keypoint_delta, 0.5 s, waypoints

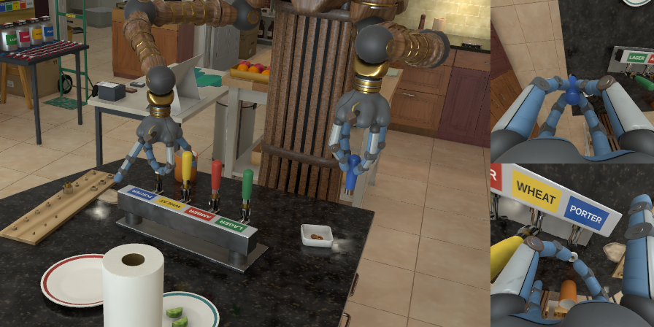R -204 705 1519, 0 100 0, -61 0 79, 13, tips 0 -16 163, 133 0 169, 0 16 162, -120 0 174. L 295 500 1196, 0 100 0, -94 0 -34, 22, tips 0 21 178, 20 1 178, 0 -21 178, -22 0 178. Base. Camera 860, 3 40 92, 100 -8 0

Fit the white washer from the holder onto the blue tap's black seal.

R500503501492500509507500489t500503498i500500500m501496498r500500500 L500500500514500505486500495t498488494i486501492m499517490r518500490 B500500500
